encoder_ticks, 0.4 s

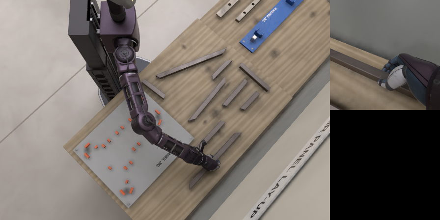R joints 85 80 -113 56 -52 22 -169, 492 -603 872, 35 31 -89, 70 -71 3, 20, tips 13 25 104, 17 57 105, 3 57 105, -11 57 102, -23 57 92. Torso joints 630. Base. Camera 238 -717 2347, 1 25 -97, 100 -2 0
3014,2953,757,2691,1456,2296,125,20,13,25,104,17,57,105,3,57,105,-11,57,102,-23,57,92,630,0,0,2048

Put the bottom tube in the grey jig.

3105,2983,744,2732,1319,2347,233,5,15,47,95,17,45,101,3,50,103,-11,54,101,-23,54,91,631,0,0,2048
